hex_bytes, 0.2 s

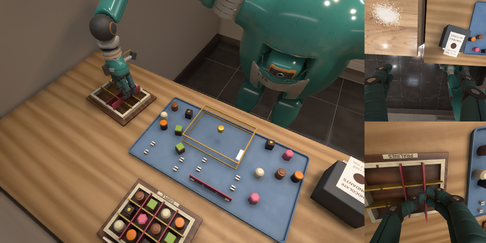R -209 558 550, 8 99 -13, 77 -14 -62, 0, tips 0 -7 145, 12 7 146, -12 7 146. L 602 319 189, 0 100 0, -85 0 52, 126, tips 0 75 145, 12 -74 147, -12 -74 147. Base. Camera 614, -1 80 60, 100 1 0

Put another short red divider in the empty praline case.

8017F9840800800800FFF800800800800800800800800800800800800800800800000800800800800800800800800800800800800
